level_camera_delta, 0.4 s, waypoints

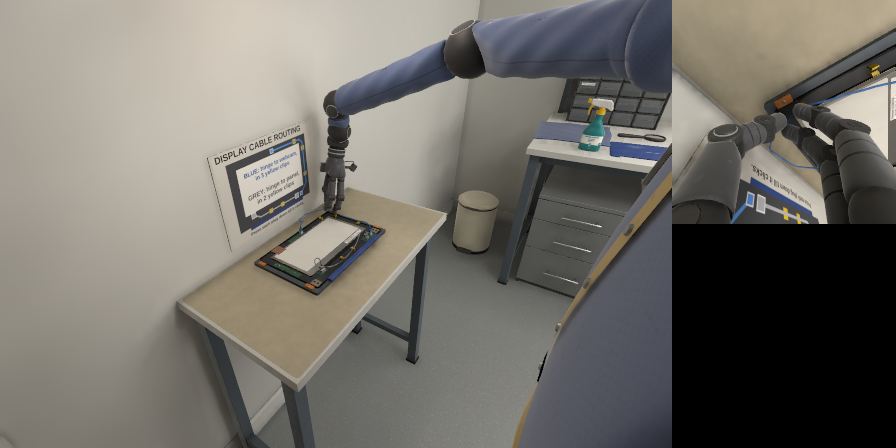R -54 600 1107, -18 97 -18, 35 -11 -93, 0, tips 0 -8 174, 15 21 178, -15 8 176. Base. Camera 1468, -3 52 85, 100 5 0

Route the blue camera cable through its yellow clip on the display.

R502500499501502499500t500501500i500500500m500499500 B500500500
